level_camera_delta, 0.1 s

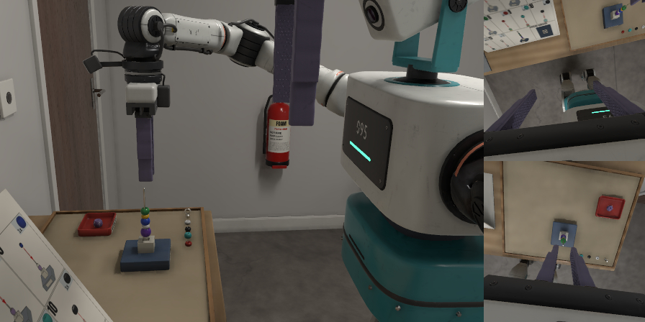R -170 263 775, -1 100 0, -12 0 99, 27. L 58 83 504, 0 100 0, -5 0 100, 128. Base. Camera 453, 1 29 96, 100 -2 0

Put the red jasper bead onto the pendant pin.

R528513523500500500496 L500500500 B500500500
